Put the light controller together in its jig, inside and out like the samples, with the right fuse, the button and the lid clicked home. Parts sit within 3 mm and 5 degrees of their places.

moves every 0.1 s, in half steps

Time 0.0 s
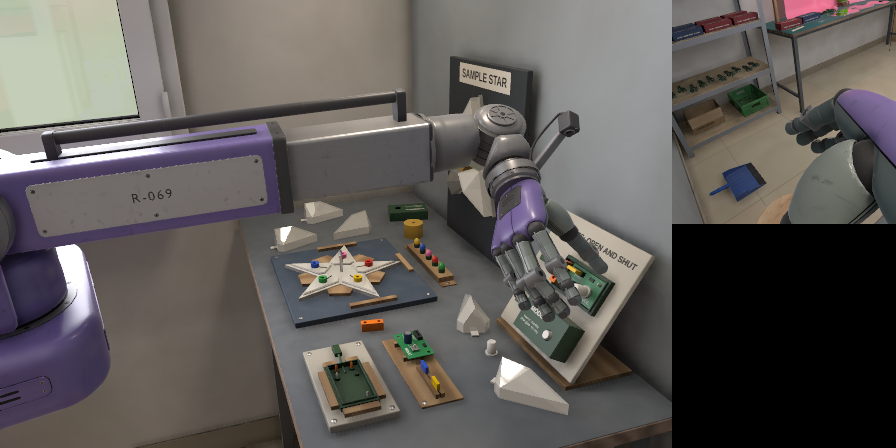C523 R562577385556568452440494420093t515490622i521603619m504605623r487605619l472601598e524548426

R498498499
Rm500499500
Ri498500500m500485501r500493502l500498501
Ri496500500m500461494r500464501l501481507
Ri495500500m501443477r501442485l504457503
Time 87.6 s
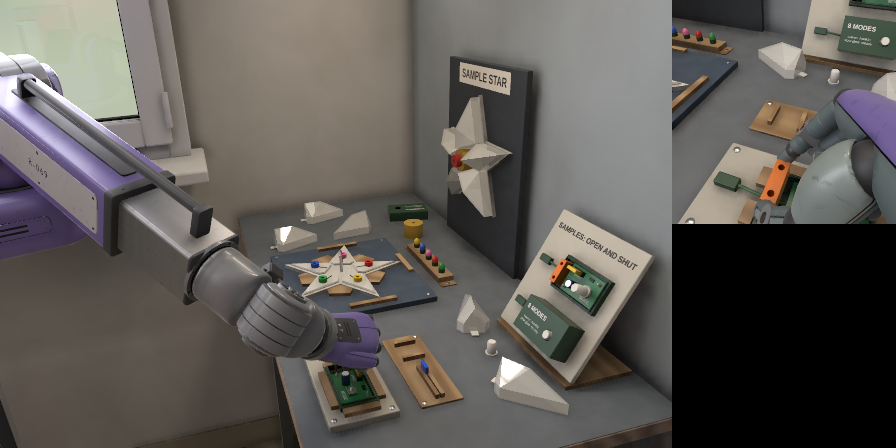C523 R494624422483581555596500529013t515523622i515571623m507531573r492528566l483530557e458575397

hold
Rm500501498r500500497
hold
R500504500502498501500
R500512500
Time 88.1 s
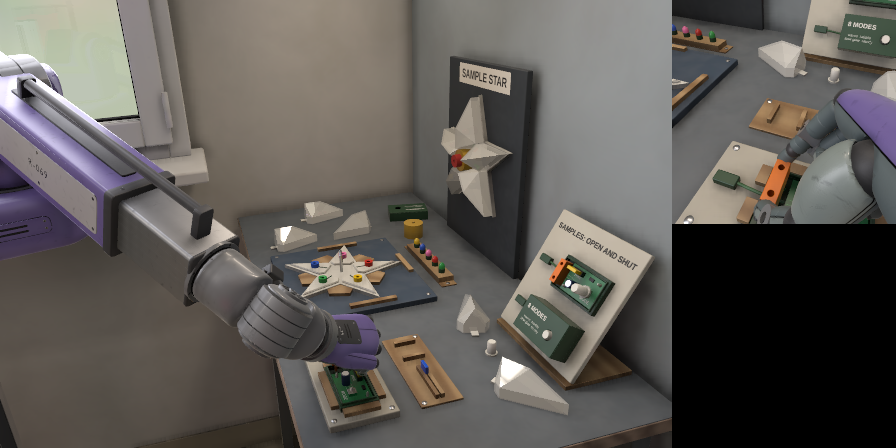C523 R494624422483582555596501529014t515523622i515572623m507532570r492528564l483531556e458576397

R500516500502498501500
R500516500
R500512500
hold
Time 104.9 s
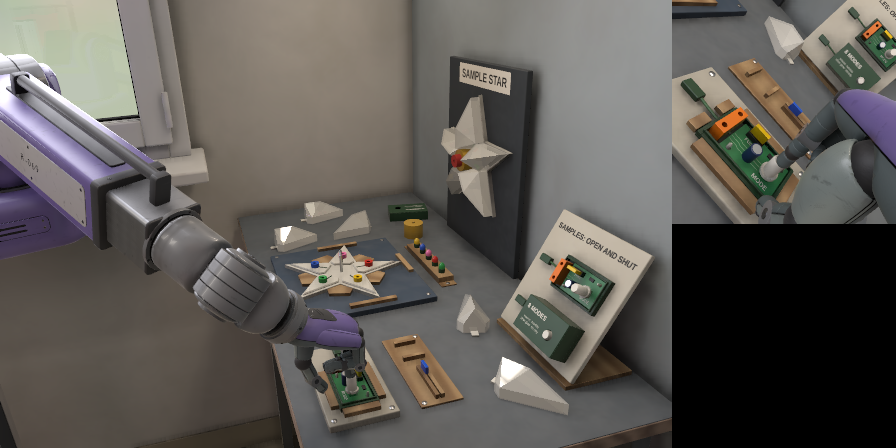C523 R492621405507600505585491551012t515526622i515570623m506536587r492532578l482532570e448566400

R500538500
hold
hold
hold
R503528499
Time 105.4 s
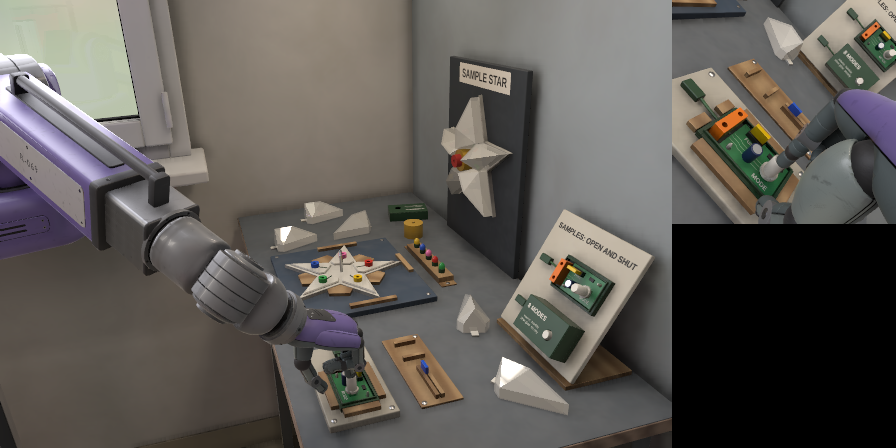C523 R492622405508600505585490551012t515526622i515570623m506536587r492532578l482532570e448566400

R503520499i502496500
R505510498
R504504497
R503502499
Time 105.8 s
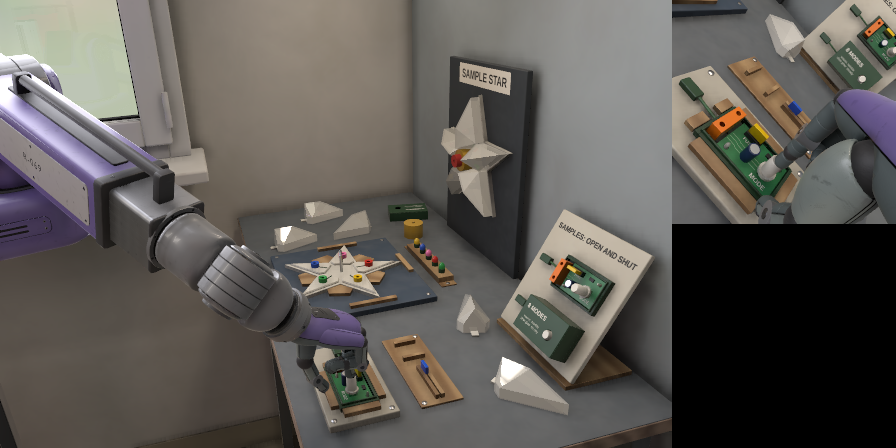C523 R492621405506600504585493551011t515526622i516568623m506536587r492532578l482532570e449565400

hold
Ri500498499
Ri499499499
Ri499500499
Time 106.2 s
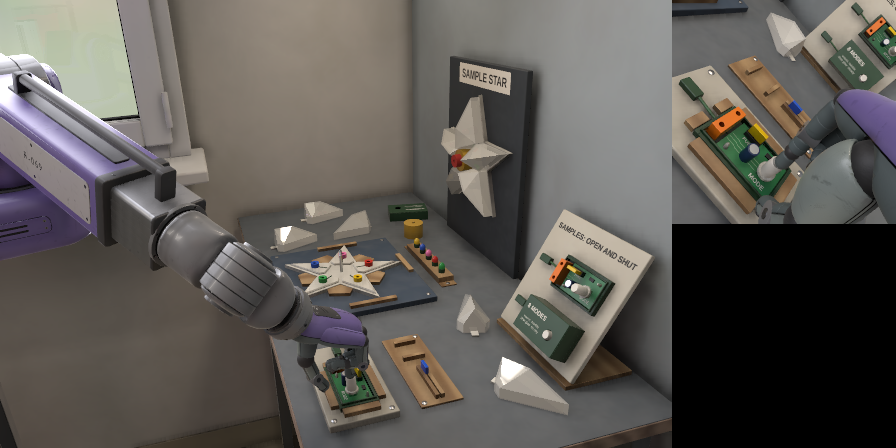C523 R492621405505600503585494552011t515526622i515568622m506536587r492532578l482532570e449565400

hold
hold
R500492500i500499500
R500480500
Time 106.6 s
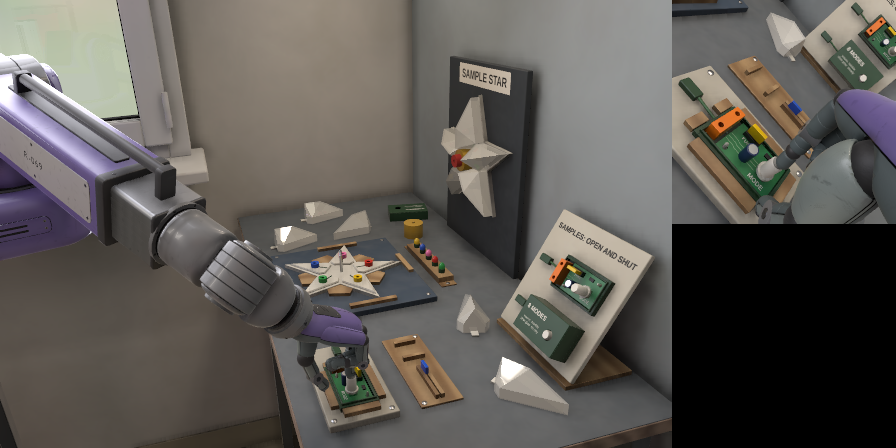C523 R492620405504600503586495552011t515526622i515567622m506536587r492532578l482532570e449564400

R500482500i500501501
R499492502
hold
hold
hold
